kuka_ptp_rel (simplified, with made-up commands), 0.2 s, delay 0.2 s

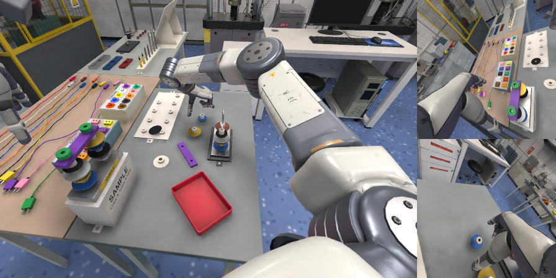R joints 98 29 -124 54 -100 89 -59, 670 -409 63, 0 -2 -100, -12 -99 2, 68, tips 15 -10 124, 15 102 125, 6 44 74, -10 40 66, -21 39 60. L joints 105 29 -72 106 73 -101 73, 524 63 328, 0 0 -100, -100 0 0, 96, tips 15 12 123, 21 -106 124, 4 -106 125, -13 -107 122, -28 -104 102. Torso joints 604. Base. Head -36 45. Camera 116 -48 539, 58 -42 -70, -58 -81 0

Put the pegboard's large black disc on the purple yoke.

R: PTP_REL {A1 0.06, A2 -1.41, A3 0.23, A4 0.70, A5 -0.45, A6 -0.59, A7 -2.59}
R: GRIP(40.7)
R: SET_thumb({thumb_x -0.7, thumb_y 7.1, thumb_z -9.4})
R: SET_index({index_x -0.5, index_y -6.6, index_z -9.8})
L: PTP_REL {A1 0.03, A2 -0.08, A3 -0.01, A4 -0.02, A5 0.00, A6 -0.03, A7 0.04}
